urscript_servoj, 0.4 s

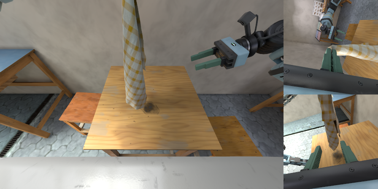R joints 101 63 -61 100 -42 65 -56, 507 -208 1101, 6 91 -42, 100 -7 -1, 50. L joints 127 24 -51 63 130 -87 -124, 538 57 1335, -14 -90 -41, -4 42 -91, 2. Torso joints 407. Base. Head 0 52. Camera 189 0 1306, 62 0 -78, 0 -100 0
servoj([1.7620, 1.1074, -1.0641, 1.7448, -0.7360, 1.1371, -0.9842]) # right
rq_move(140) # right
servoj([2.2213, 0.4107, -0.8856, 1.1005, 2.2765, -1.5253, -2.1602]) # left
rq_move(250) # left
set_torso([0.407])
set_base([0.000, 0.000, 0.0000])
set_head([-0.0014, 0.9020])

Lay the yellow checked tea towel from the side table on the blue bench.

servoj([1.7092, 1.1618, -1.0674, 1.8995, -0.7824, 0.8960, -0.8937]) # right
rq_move(143) # right
servoj([2.2069, 0.4994, -0.9077, 1.2884, 2.1909, -1.3625, -1.9892]) # left
rq_move(243) # left
set_torso([0.409])
set_base([0.000, 0.000, -0.0001])
set_head([-0.0034, 0.9001])
